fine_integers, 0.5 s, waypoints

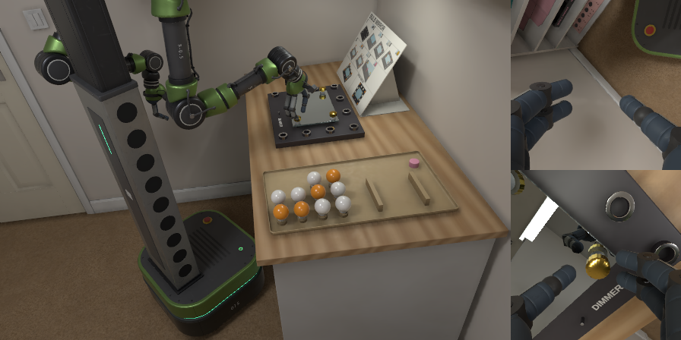R 429 -276 888, 1 0 -100, -99 -16 -1, 38, tips 0 -28 145, 12 27 146, -12 27 146. L 163 220 842, 39 0 -92, -92 0 -39, 46, tips 0 32 145, 12 -31 147, -12 -30 147. Base. Camera -439 -1171 1594, 46 65 -61, 75 -65 -12
42867,-27571,88758,-23906,20330,-66,3828,0,-2808,14531,1151,2726,14607,-1152,2734,14627,16350,21974,84175,-19998,20030,-4070,4558,0,3215,14547,1151,-3057,14664,-1152,-3049,14680,0,0,0

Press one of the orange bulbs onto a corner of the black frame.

41955,-47202,90748,-18381,25447,48,4803,0,-3329,14527,1152,3181,14606,-1151,3247,14625,16380,21951,84183,-20007,20038,-4064,4573,0,3281,14585,1152,-3063,14658,-1152,-3085,14649,17,-6,0
